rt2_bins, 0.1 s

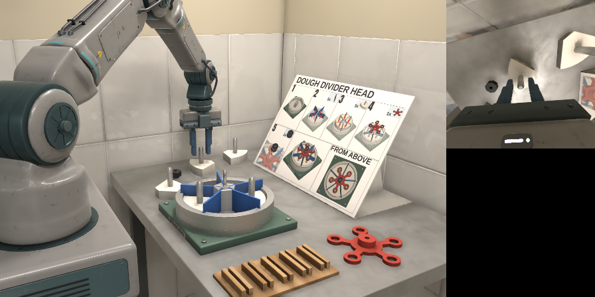R 526 419 883, 0 0 -100, 99 -14 0, 32. Base. Camera 23 -659 1257, 45 84 -30, 88 -47 0

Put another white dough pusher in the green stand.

0 128 128 128 128 128 128 255 128 128 128
